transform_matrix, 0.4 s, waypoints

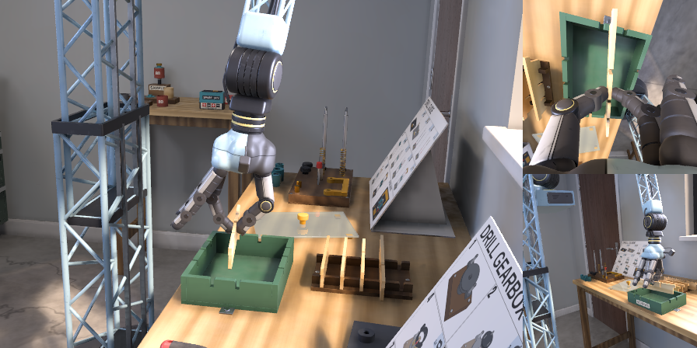R 370 -497 120, -11 -1 -99, -98 -15 11, 0, tips 0 -13 175, 30 102 174, 0 10 177, -30 102 174. Camera 607 -1576 516, -17 95 -26, 98 18 2
matrix: 0.151 -0.982 -0.110 0.370 -0.989 -0.151 -0.011 -0.497 -0.006 0.111 -0.994 0.120; gripper: 0.000; thumb: 0.000 -0.013 0.175; index: 0.030 0.102 0.174; middle: 0.000 0.010 0.177; ring: -0.030 0.102 0.174

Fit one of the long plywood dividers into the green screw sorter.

matrix: 0.022 -0.993 -0.113 0.355 -1.000 -0.023 0.004 -0.499 -0.006 0.113 -0.994 0.116; thumb: 0.000 0.006 0.166; index: 0.030 0.108 0.170; middle: 0.000 -0.020 0.161; ring: -0.030 0.108 0.170
